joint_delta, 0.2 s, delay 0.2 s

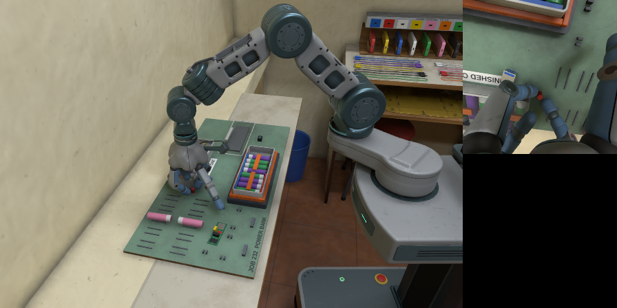R joints 45 -53 38 92 0 50 -34, 606 -60 29, 0 0 -100, 75 66 0, 16, tips 0 -18 158, 126 0 136, 0 18 157, -20 0 125. Torso joints 563. Base. Camera 458 687 686, 4 -81 -59, -100 -2 -3

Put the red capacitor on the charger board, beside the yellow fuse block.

R500500500500500500500487t500506500i500500500m500493500r500500500
